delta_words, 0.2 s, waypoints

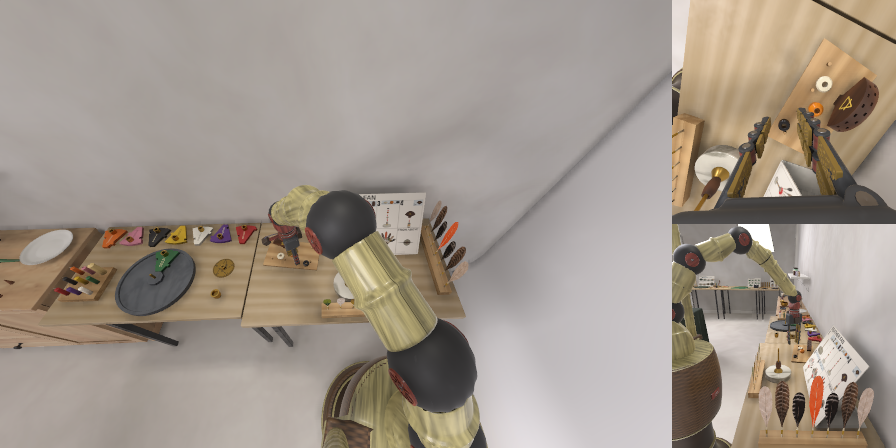R -171 827 473, 1 100 0, -45 0 89, 43. Base. Camera 938, 0 79 62, 100 0 0

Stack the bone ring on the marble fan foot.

R left 31 down 7 away 20 cw 10
